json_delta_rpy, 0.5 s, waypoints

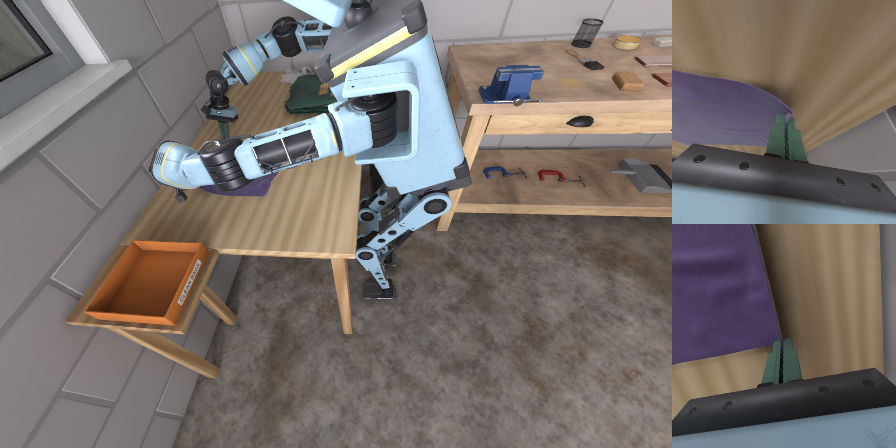R 680 -134 848, 16 17 -97, 99 0 17, 2. L 678 130 840, 14 -57 -81, 99 0 17, 2. Base. Camera 49 820 1481, 14 -62 -77, -99 -12 -8

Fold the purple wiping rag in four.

{"right": {"position": {"x": -23.1, "y": 0.9, "z": 43.5}, "rotation": {"roll": 0.0, "pitch": -2.8, "yaw": 0.0}, "grip": 0.01}, "left": {"position": {"x": -23.5, "y": 1.9, "z": 44.4}, "rotation": {"roll": 0.4, "pitch": -3.3, "yaw": -0.1}, "grip": 0.00}, "base": {"forward": -0.2, "left": -0.2, "turn_left": 0.0}}
